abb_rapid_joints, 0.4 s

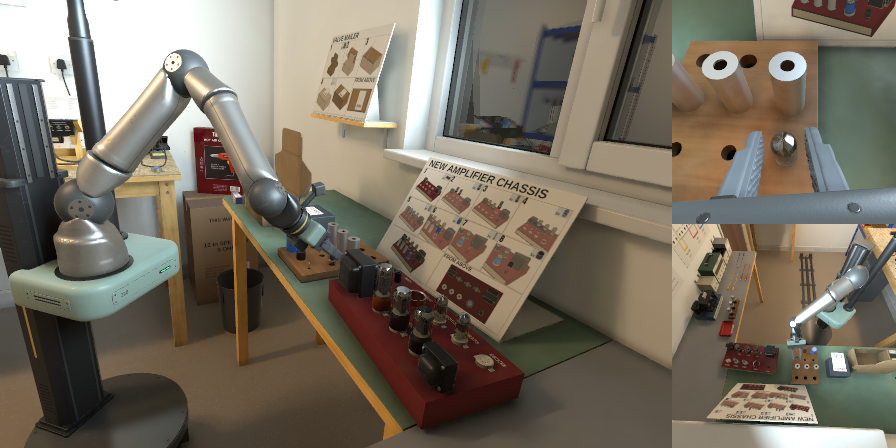R joints -40 35 -48 115 98 56 -121, 600 145 56, 47 58 -67, 78 -63 0, 33. Torso joints 368. Base. Camera 818 -646 411, -24 91 -33, 96 28 6
MoveAbsJ [-40.1,35.0,-47.7,115.1,98.2,56.0,-121.4], vmax, fine, tool0;
g_MoveTo 33.2;
Set_torso [368.2];
Set_base [0.0,0.0,0.0];

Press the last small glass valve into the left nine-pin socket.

MoveAbsJ [-48.9,32.0,-50.0,121.3,111.6,40.6,-117.2], vmax, fine, tool0;
